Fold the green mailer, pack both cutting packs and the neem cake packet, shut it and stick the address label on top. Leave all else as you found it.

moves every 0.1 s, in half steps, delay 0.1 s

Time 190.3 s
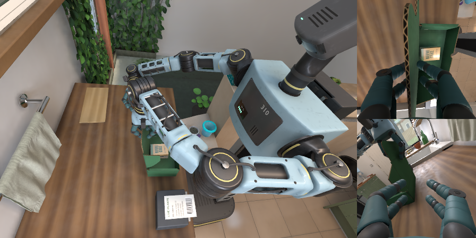C550 R476657394518516403413549492038t519473631i519527631m481527631r481473631e537619448 L494641347507600501600493507005t519507631i519486631m481486631r481514631e540589288

Lt500479486i500535478m500535478r500465478
Lt500473478i500543464m500543465r500457465
L503502497i500540466m500537470r500464470
R506498495t500498500i500502500m500502500r500498500 L504506499500500503500t500474480i500539467
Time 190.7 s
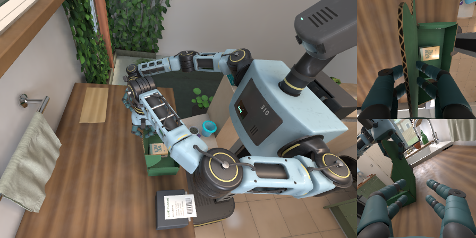C550 R476657394518516403413549492038t519473631i519527631m481527631r481473631e537619448 L493641347507600501600493507000t519504629i519491629m481493629r481506628e540589288

R515498475500502500500 L504510499t500475481
R525498451500504500500t500497500i500503500m500503500r500497500e528518515 L506510497
R533498433e536528515
R537498429t500498500i500502500m500502500r500498500e539534512 L504510499
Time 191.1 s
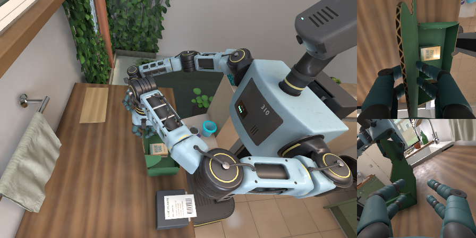C550 R478657390517516403413549493042t519471631i519529631m481529631r481471631e539619449 L494642347505600500600495507000t519503628i519492629m481493629r481505628e540589288

R550496445e547530521
R565494461500502503500e556518536
R573490467498502510500r500498500
R573486458498500521500r500497501
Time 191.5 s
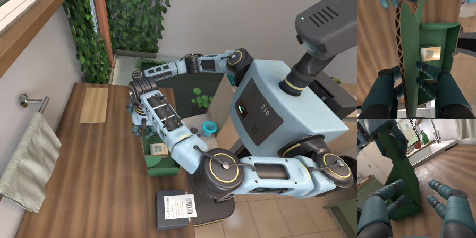C550 R485657381516516403413548494045t519469631i519530631m481530631r481471630e546624452 L494642347505600500600495507000t519504628i519492629m481493629r481505628e540589288

R561486445496500534500r500496501
R546486438496498542500i500499500m500499500r500498501
R527488439494500544500t499506499i500486497m500487497r500514497
R516490447496500539500t499514497i500475493m500476494r500526493
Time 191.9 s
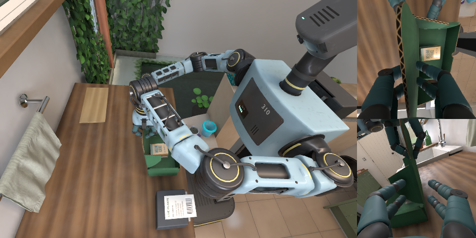C550 R494655374513517402406532493043t519471630i519530631m481530631r481470631e553623458 L494642347505600500600495507000t519504628i519492629m481493629r481505628e540589288

R507494461496500531500t500524492i500463484m500463485r500538484
R505498476499500523500t500526489i500464480m500464481r500536480
R503498486500500514500t500519491i500474485m500473485r500524486 Lt500475483i500538469
R506496492498500510500t500510497i500479489m500481490r500525485
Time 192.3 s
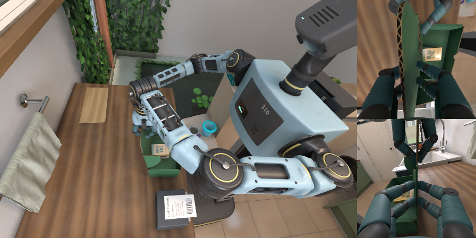C550 R495655368510518402402516493000t519492624i519507624m481506624r481492625e555625457 L494642347506600500600494506000t518505629i519493629m481493629r481505627e540589288

R504498493t500506500i500483493m500485494r500520490
R503498494t500508498i500478489m500482490r500526484
R502500496500498503500t500513493i500471481m500475483r500532476
R500500497t500514492i500470479m500474481r500533474
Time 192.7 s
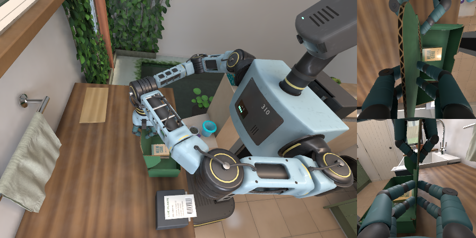C550 R495655368509517402401513493000t519492626i519508626m481506626r481492626e555625457 L494642347506600500600495506000t518505629i519493629m481493629r481505627e540589287

Rt500515492i500470478m500473481r500534473
Rt500515492i500469478m500472480r500534472
hold
hold
Rr500534471
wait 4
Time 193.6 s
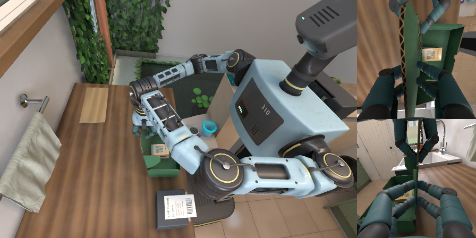C550 R495655368509517402401513493000t519493626i519507626m481506626r481492626e555626457 L494642347505600500600495506000t518506629i519493629m481492629r481505628e540589287

Rm500473480r500535470 L501506499t500486493i500521488m500521488r500480488
L501504499t500501500i500501500m500499500r500499500
L501502499t500502500i500498500m500498500r500502500
L501500499t500501500i500500499m500499500r500501500
L501496499t500501500i500498500m500499500r500502500
L501486499i500499500r500500499
Rt500514492i500470478m500473481r500535469 L503446500t500516501i500485501m500485501r500516502
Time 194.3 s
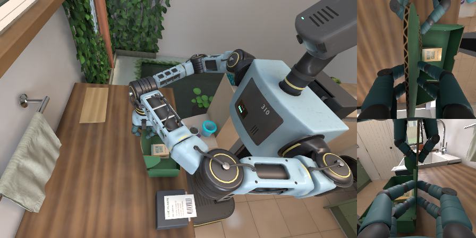C550 R495655368510517402401513493000t519492626i519507626m481506626r481492626e555626457 L494642347506600500600494507002t518509629i519491629m481490629r481508628e540589287

L503404500t500512501i500492501m500492501r500512502
L504372499t500521500i500482501m500482501r500522502e501434516
R503502500501500504500 L504366499t500512501r500513502
R508502500499500517500 L504398499t500508501r500509501
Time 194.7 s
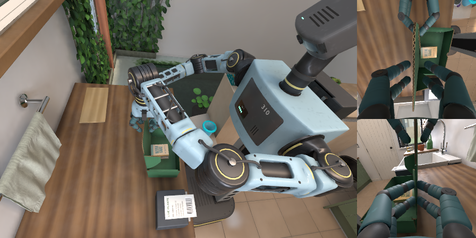C550 R495655368510517402401513492000t519492626i519506626m481506626r481493626e555626457 L494628347505600501600495507031t518526630i519478631m481478631r481524630e540584288

R517502501499500531500 L506440497
R523504501499500542500i500471479r500535468 L514472495500500506500
R525506501499500548500 L526486492498500513500i500498500m500499500r500502500
R525508501498500551500 L534492490498502518500
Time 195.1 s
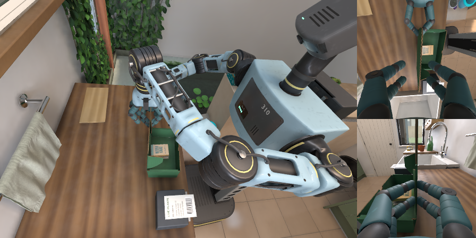C550 R497655368507517402400497492000t519492626i519506626m481506626r481492626e557626458 L495617347504600501600496507043t518530631i519471631m481470631r481529631e541577289

R525508501498500551500e529498516 L540498487498502518500r500501500
R525510501498500551500r500536466e529498514 L539510488499502517500
R525512501497500552500e531500512 L536520488499502517500
R524514502497500552500 L533532491500502514500
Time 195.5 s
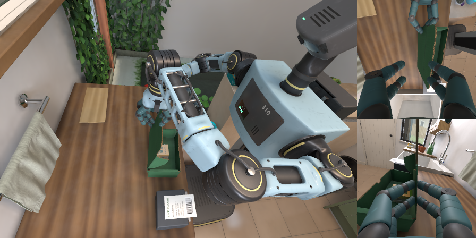C550 R501655368502517402404472493000t519492626i519506626m481506626r481492626e562625461 L500617345493600500600507506044t518530631i519470631m481470631r481530631e542577281

R524514502498500551500 L530536491498502513500m500499500r500501500
R517512501500500538500 L527540491500500511500
L524540494500500508500
L520534495500500508500
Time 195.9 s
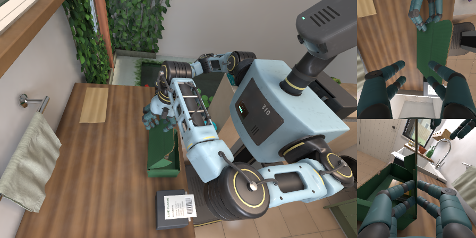C550 R504657368498516401414449493000t519492626i519506626m481506626r481493626e567626462 L504623344486599499599514506044t518530631i519470631m481470631r481531631e543579275

L516526496
L509516495
hold
hold
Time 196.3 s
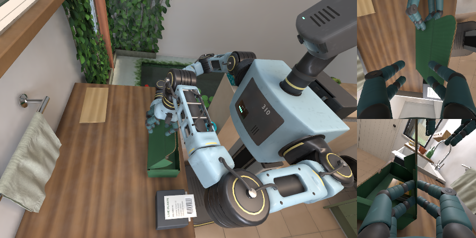C550 R505657368498516401415447493000t519492626i519506626m481506626r481493626e567626463 L506627343483599499598517505044t518530631i519470631m481470631r481531631e543581273

Rt500514493m500473481r500536465
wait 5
Rr500536463
hold
hold
L518510499501500499500
L535520500502500496500t500501499i500499500m500499500r500501500
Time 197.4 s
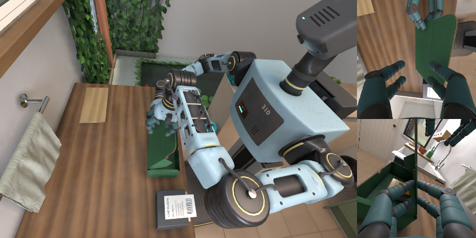C550 R505657368498516401415447493000t519492626i519506626m481506626r481493626e567626462 L507627343483599499598517505044t518530631i519470631m481470631r481531631e543581273

L547532500500500492500
L551538499500500489500t500503500i500496500m500497500r500503500
L547544500501498483500t500503500
Ri501472480 L540550501502500479500t500507500i500494500m500494500r500506500
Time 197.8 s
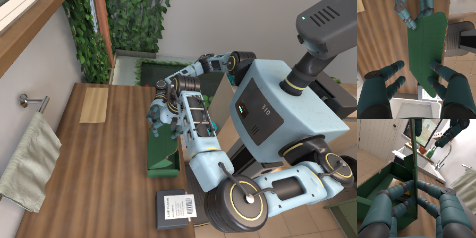C550 R505657368498516401415447493000t519491627i519505626m481506627r481493626e567626462 L513632343487599499599513505047t518531631i519468631m481468631r481531631e543583271

Ri501474481 L528558501502500476500t500508500r500507500e497530503
Rt500517492i501476482 L516564499502500476500t500510500i500496500m500495500r500509500
Rt500519491i501477483m501470479r500533465 L504568499501500480500t500510500i500496500m500496500r500509500
R499496501 L493568498500500486500t500505501i500501500m500501500r500504500
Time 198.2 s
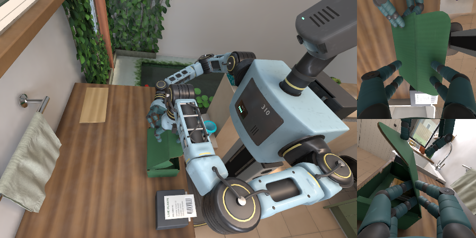C550 R505658368498516401416446492000t518488627i519503625m481509627r481496625e567626462 L517641344500600501600500506057t519536630i519463631m481463631r481537631e543588271

R499496501500502497500m501469478 L489564497499500499500t500501501r500500501
L487556495498502510500t500492500i500510499m500510499r500489499
L492540497498502516500t500486499i500517498m500516498r500481498
L494528497499500517500t500485498i500518497m500518497r500479497
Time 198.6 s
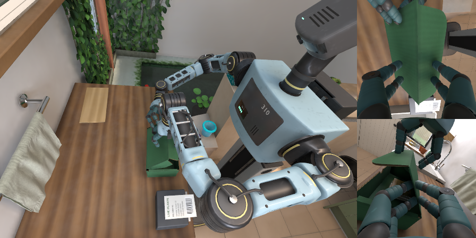C550 R504658368498516401416446493000t518489627i519503626m481509627r481496625e567626462 L516650344502600500600498506053t519536631i519467630m481467630r481536631e543592272

Lt500495500i500506500m500506500r500492500
L499508499500500508500t500496500i500504500m500503500r500495500
hold
Lt500498500i500501501m500500501r500497500
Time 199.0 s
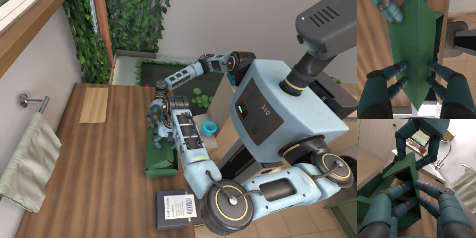C550 R504658369498516401416447493000t518489627i519504626m481509627r481496625e567626462 L515652344496600500600504506037t519528630i519475630m481476630r481528630e543593272

Lt500499500i500499501m500498501r500499500
Lt500501500i500498501m500497501
Rt501516493i500478484m500470480r500532467 Li500497501m500496501r500501501
R499494499t501515493i500480486m500472482r500530469 Lt500501501r500502501
R494492500t500511496i500485491m500479488r500524479 Li500498500
R492490500t500504499i500495497m500493497r500509494 Lt500501500i500498500r500501500
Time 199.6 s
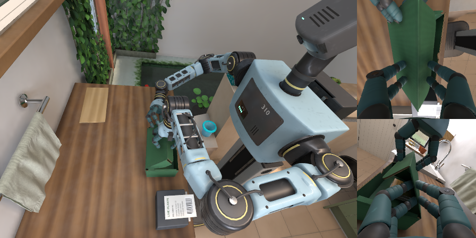C550 R504657368498516401416447493000t518489627i519504626m481509627r481496625e567626462 L515652344495600500600505506041t519529630i519472631m481472631r481529631e543593272

R491488505t500499500i500501500m500501500r500499500 Lm500499500
R494486525503502500500t500497500i500503500m500503500r500497500 Lm500499500
R497486547506504500500t500501500i500500499m500500499r500501500
R504484562508506500500t500500499i500502500m500501500r500499500
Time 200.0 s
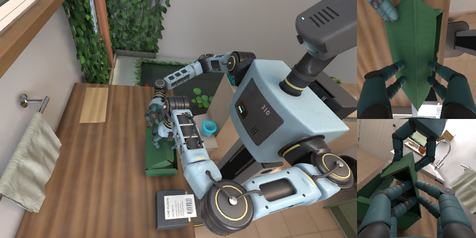C550 R503656369498516401416447493003t518486628i519505626m481511628r481493626e567626463 L515652344495600500600505506045t519531631i519469630m481470631r481532631e543593272

R509484563511506500500t500500499i500503500m500502500r500498500e529456533 Lr500499500
R510486546t500498500i500508502m500505501r500494501
Rt500496502i500511503m500507502r500491503 Li500502500
R505496509t501495503i500511504m500507503r500489505
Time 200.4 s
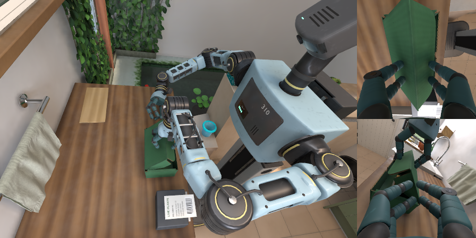C550 R503654379495521402415447493007t518485628i519508626m481513628r481492626e570619468 L515652344495600500600505506047t519531630i519468631m481469631r481532631e543593272

Rt501495502i500509503m500506502r500490504
Rt501496501i500506502m500505502
Rt500497501i500504501r500496501
R503498503501502501500i500503501r500497501 L503504497500500503500
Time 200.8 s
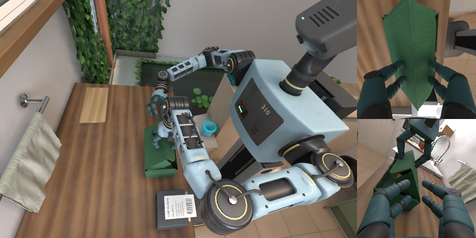C550 R504654380494522403415447493023t519480630i519519630m481520630r481481630e571618468 L515652344496600500600504506047t519531630i519468631m481469631r481533631e543593272

R508488520508508500500e519478515 L510512499498500516500
R512478541516512499500t500501500i500499500m500499500r500500501e535458525 L518524499496500528500
R498470557520512489500t500501500i500500501m500500501e529460522 L524532499495500541500
R477470563516508476500i500499500m500499500r500501500e501462516 L527536502494500544500
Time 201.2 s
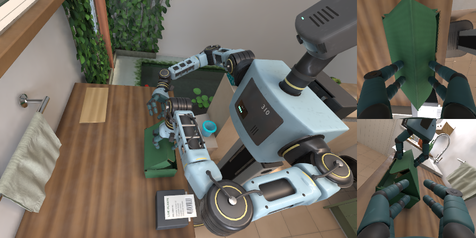C550 R504652383491525404415447494027t518478631i519521631m481521631r481478631e574615470 L515654344490599499599510506047t519531631i519468631m481469631r481533631e543593271

R437476556514508462500t500505499i500493498m500493498r500507498e456484497 L524536502494500544500
R404482549513508452500t500501500i500499500m500499500r500501500e429518477 L521534502495502541500
R378488543512508445500t500502499i500496499m500496499r500504499e404548450 L516530502497498538500t500496500i500507499m500505499r500493499
R364490540512510442500t500499501i500502501m500502501r500499501 L511522500500494538500t500494500i500510499m500508499r500490499
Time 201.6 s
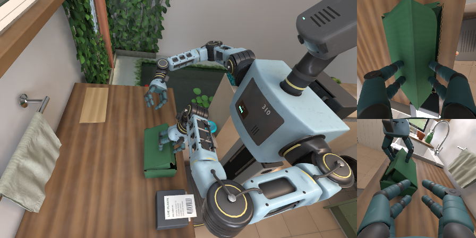C550 R497649393492535407407463494020t518481631i519518630m481518630r481482630e571612471 L519659344467594496594534505047t519531630i519468631m481469631r481533631e543594271

R369490536512508445500 L510512502502490526500t500497500i500505500m500504500r500495500
R385488529511506454500 L514506503504490504500t500501500i500499500m500499500r500502500
R416488522508504468500i500501500m500501500r500499500 L518502502506492483500t500503500i500497500m500497500r500504500
R450492511 L521502502507496466500t500505500i500495500m500496500r500506500
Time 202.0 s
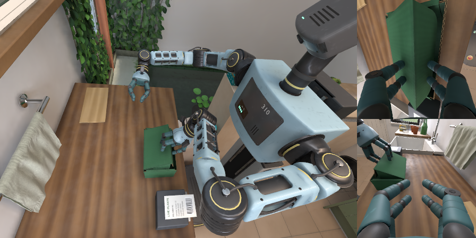C550 R476648400500540409400492497022t518480632i519519631m481519631r481481631e553619460 L520662344453588494588547509044t519529631i519469631m481470631r481530631e543595273

L521504502507498458500t500501500i500499500m500500499r500502500e503502492
L524506502507500455500t500502500i500498500m500499500r500503500e503504492
L521512502507500452500t500507500i500495500m500495500r500506500e503514497
L517518501507500452500i500494500m500494500
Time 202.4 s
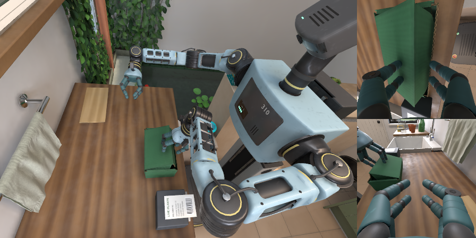C550 R470647401502542409400500498023t518480632i519519631m481519631r481481631e545619455 L523662345471596496595529512052t519533631i519464631m481465631r481534631e543596272

L511524500507500455500t500505500r500504500
L506526500505500465500i500497500
L506522500505500476500
R504498499 L511514500i500499500m500501500
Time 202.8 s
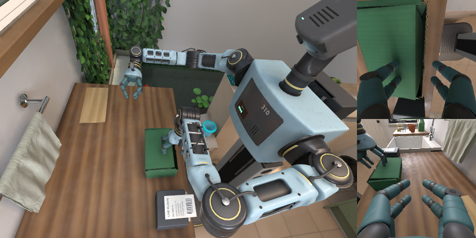C550 R470647401502542409400500498023t518480632i519519631m481519631r481481631e545619455 L525666345494600499599506513064t519539631i519459631m481460631r481539631e544599271

L517508501
L520504501i500502500
L520504501m500503501
L517502501i500504501m500504501
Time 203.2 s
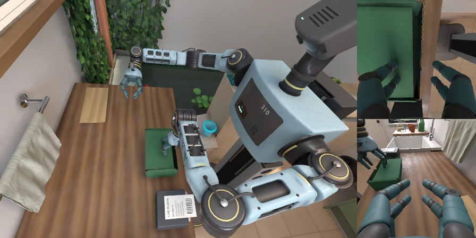C550 R470647402502542409400500498023t518480632i519519631m481519631r481481631e546619455 L527667346499600500599501513066t519539631i519456631m481458630r481539631e544601271

L514500500i500505501m500505501
L510496499m500507501
L507490499i500504500
L504482499i500504500m500505500
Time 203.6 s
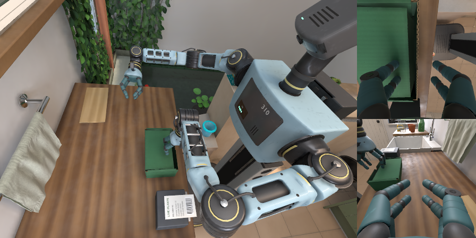C550 R470647402502542409400500498023t518480632i519519631m481519631r481481631e546619455 L529667346499600500599501512063t519539631i519459631m481459631r481539631e544601271

L501466499i500501500m500501500
L501446499m500499499
L503430497i500499500m500498500
L501422499e496460496
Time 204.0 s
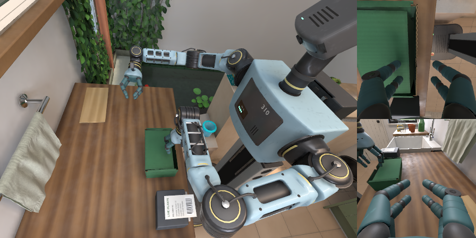C550 R470647402502542409400500498023t518480632i519519631m481519631r481481631e546619455 L529663346500600500599500513061t519539631i519462631m481463631r481539631e544599271

L500428492495500510500t500498500i500503500m500504500r500497500
L496442481492498527500t500493500i500510499m500511499r500490500
L488462464489496546500t500495500i500505500m500505500r500495500
L479482446485494563500t500498500
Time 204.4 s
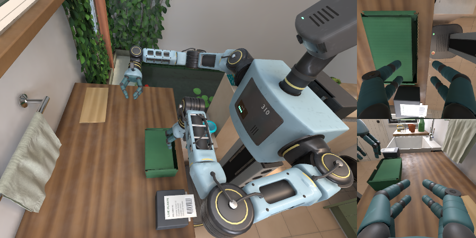C550 R470647402502542409400500498023t518480632i519519631m481519631r481481631e546619455 L529651345495600499599505513057t519537631i519464631m481465631r481537631e544593270

L471500431482492572500t500494500i500508499m500507499r500492499
L463510422479492577500t500498500i500504500m500504500r500496500
L458516421479494580500t500494499i500509498m500510498r500491498
L457518419479496580500t500498500i500502500m500502500r500498500e505490487
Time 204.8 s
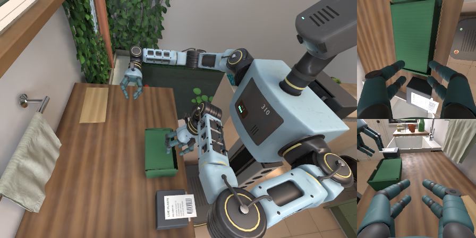C550 R470647401502542409400500498023t518480632i519519631m481519631r481481631e546619455 L523650335460591490590541514044t519531631i519471631m481472631r481530631e545588265

L460514417481500581500t500494499i500507499m500507499r500493499e505494490
L463510414481500581500t500500501i500500501m500500501r500500501e502500496
L470502413482502580500t500496499i500506499m500506499r500494499e500504494
L479492413485504575500t500497501i500502501m500501501r500497501e503502492
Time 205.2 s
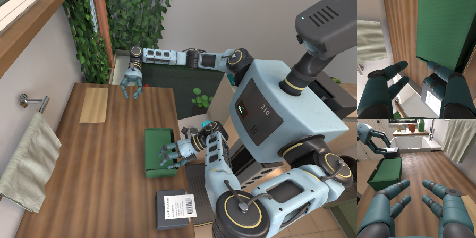C550 R470647402502542409400500498023t518480632i519519631m481519631r481481631e546619455 L515652322426564480564576509035t519527630i519476630m481477630r481525630e546587263

L487482413488506566500i500503501m500502501e511506476
Re497502497 L493478416490506556500t500497501r500498501e524514455
L496478429492504541500t500499500i500502500m500502500r500498500e530520450
L500486453t500494499i500509498m500509498r500491498
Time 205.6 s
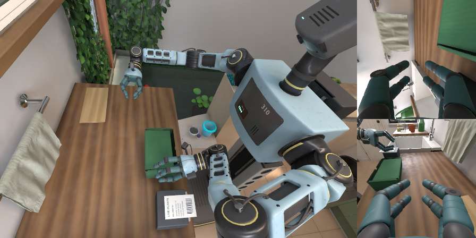C550 R470647402502542409400500498023t518480632i519519631m481519631r481481631e546619455 L511649309407531479531595502029t519524631i519478631m481478631r481522631e548588260

Lt500498500i500501500m500501500r500500501
Li500499500m500499500r500501500
L501498499500500503500r500504501
hold
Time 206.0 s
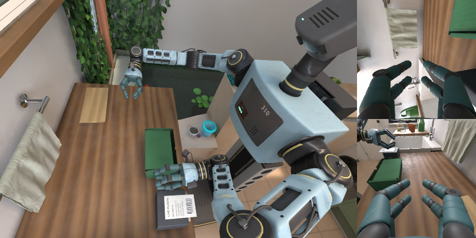C550 R470647401502542409400500498023t518480632i519519631m481519631r481481631e546620455 L511648303404521480522598500023t519521631i519482631m481482631r481519631e551589255

hold
hold
B496501501
B486504506
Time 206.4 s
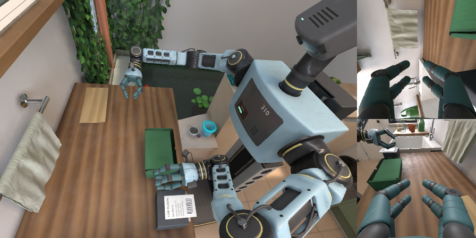C550 R470647401502542409400500498023t518480632i519519631m481519631r481481631e546620455 L511647303404520480521598500025t519521631i519479631m481480631r481521631e551590255

B471507512
B457510517
B448512520
B444513521
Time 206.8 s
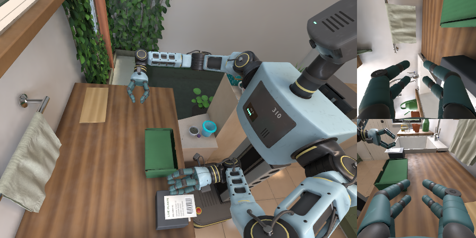C550 R482647396506542410400500494023t518480632i519519631m481519631r481481631e554620454 L526648299405520476521598501025t519521631i519479631m481479631r481521631e565590253

B445513521
B452511519
B463509515
L496502498 B477505509
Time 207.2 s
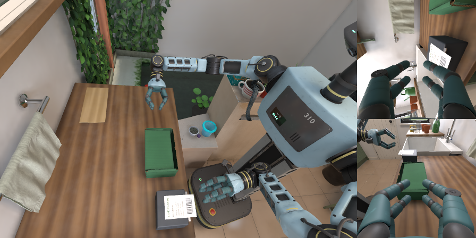C550 R504646387511542410401500488023t518480632i519519631m481519631r481481631e571620449 L553647294407520471520598502025t519521631i519479631m481479631r481521631e594590250

hold
hold
hold
hold
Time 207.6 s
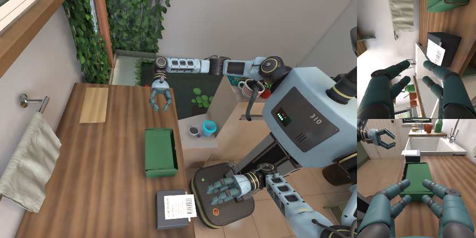C550 R506647386512542410401500487023t518480632i519519631m481519631r481481631e576620448 L557648293407520470521598502025t519521631i519479631m481479631r481521631e602590250

hold
hold
hold
hold
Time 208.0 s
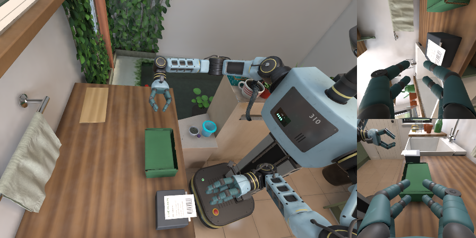C550 R506647387511542410401500487023t518480632i519519631m481519631r481481631e576620448 L557647293407520470521598502025t519521631i519479631m481479631r481521631e602590250

L500524500e503526497
L501546499e510552493
L504570499e517578492
L504578499e524586491
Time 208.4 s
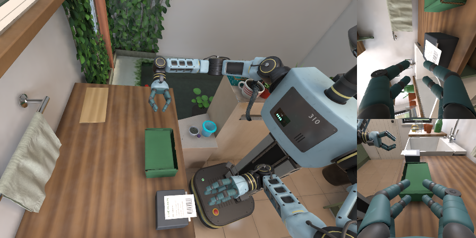C550 R506647387512542410401500487023t518480632i519519631m481519631r481481631e576620448 L557652293407520469521598502025t519521631i519479631m481479631r481521631e602593250

L504580499e529584492
L504570499e527570494
L504546499e521548496
L504526499
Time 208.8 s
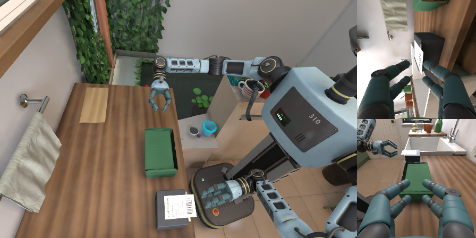C550 R506647386512542410401500487023t518480632i519519631m481519631r481481631e576620448 L557663293407520469520598502025t519521631i519479631m481479631r481521631e606606249

hold
hold
hold
hold
L483504494500498500500e506504495
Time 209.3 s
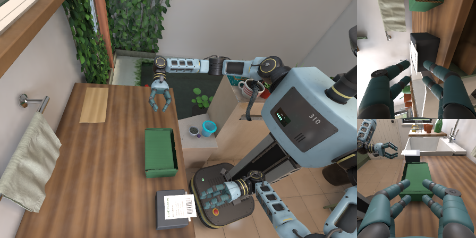C550 R506647387512542410401500487023t518480632i519519631m481519631r481481631e576620448 L557666293407520470521598502025t519521631i519479631m481479631r481521631e608609248

L466510488500496500500t500499500i500501500m500501500r500499500e513514493
L451514483t500496499i500506499m500506499r500494499e520520489
L448514480t500497500i500503500m500502500r500497500e523522489
L455510482t500497499i500504499m500504499r500495499e520518489
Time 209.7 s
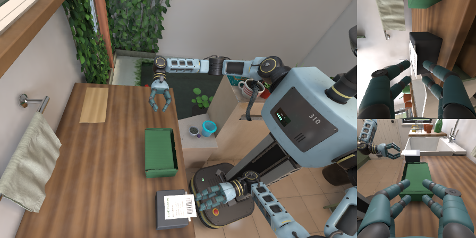C550 R506647387512542410401500487023t518480632i519519631m481519631r481481631e576620448 L552667292407520468521598503021t519519631i519482631m481482631r481519631e609611248

L466508485t500501500i500499500m500499500r500501500e516512491
L480504491t500500501r500501500e509506495
Lt500500501i500499501m500499501e506504497
hold
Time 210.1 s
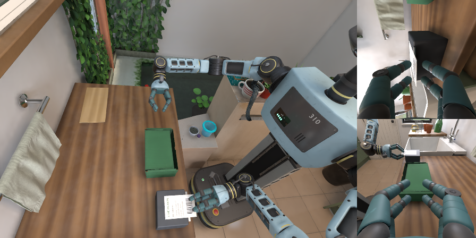C550 R506647386512542410401500487023t518480632i519519631m481519631r481481631e576620448 L546669289408520468521598503020t519518631i519482630m481482630r481518631e612614246

Lt500494500i500504501m500504501r500496501
Li500505500m500505500r500496500
Lt500494500i500505500m500505500r500496500
Lt500494500i500506500m500506500r500495500
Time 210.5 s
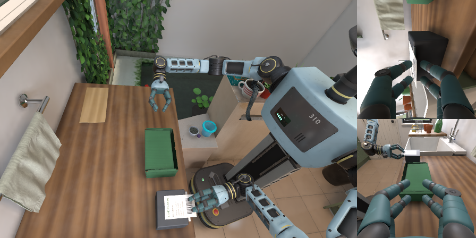C550 R506647387512542410401500487023t518480632i519519631m481519631r481481631e576620448 L546669289407520468521598502012t519513631i519485631m481485631r481515631e612614246

Lt500494500i500505500m500505500r500495500
Lt500494500i500505500m500505500r500495500
Lt500495500i500501500m500506500r500495500
Lm500505500r500495500
